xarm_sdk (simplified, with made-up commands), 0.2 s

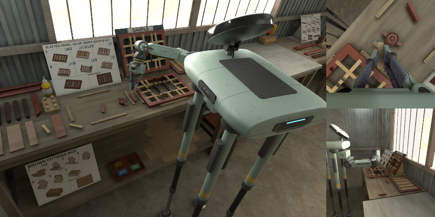R 534 306 94, -34 26 -91, 60 80 0, 13. Base. Camera -547 612 861, 70 -34 -63, -35 -93 11
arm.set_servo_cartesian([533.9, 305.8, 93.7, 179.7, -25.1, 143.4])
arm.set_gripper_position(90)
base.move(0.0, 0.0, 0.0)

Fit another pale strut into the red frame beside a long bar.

arm.set_servo_cartesian([561.1, 268.6, 92.7, 180.2, -24.8, 152.2])
arm.set_gripper_position(0)
base.move(-0.1, 0.0, 0.0)
